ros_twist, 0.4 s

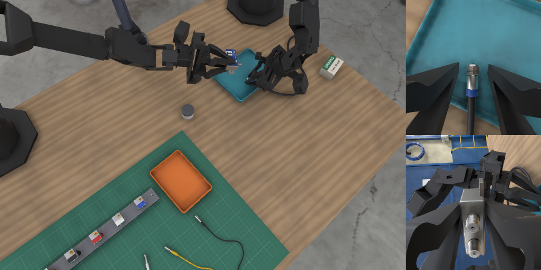R 298 129 156, 54 83 -12, -5 -11 -99, 17. L 311 224 25, -40 -29 -87, -46 88 -8, 28. Camera 594 -209 701, -30 28 -91, 60 80 5

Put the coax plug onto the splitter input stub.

right_twist: {linear: {x: 0.000, y: 0.000, z: 0.000}, angular: {x: 0.00, y: 0.00, z: 0.00}}
right_gripper: {position: 0.007}
left_twist: {linear: {x: -0.001, y: -0.003, z: -0.004}, angular: {x: 0.00, y: 0.00, z: 0.00}}
left_gripper: {position: 0.023}
